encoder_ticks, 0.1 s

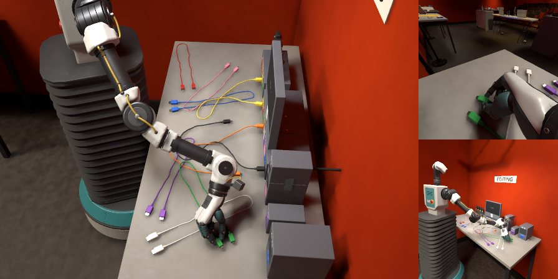R joints 13 48 46 1 -81 155, 238 -791 20, 15 -54 -83, -96 -28 0, 2, tips 15 34 124, 16 58 126, 6 44 70, -10 40 62, -21 40 55. Torso joints 366. Base. Camera 53 -1338 1089, 19 65 -73, 96 -28 0
2193,2593,2572,2056,1125,3814,2,15,34,124,16,58,126,6,44,70,-10,40,62,-21,40,55,366,0,0,2048

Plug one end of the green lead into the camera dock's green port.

2132,2620,2708,2099,1046,3823,0,16,43,122,17,49,123,6,44,67,-10,40,59,-21,40,53,366,0,0,2048
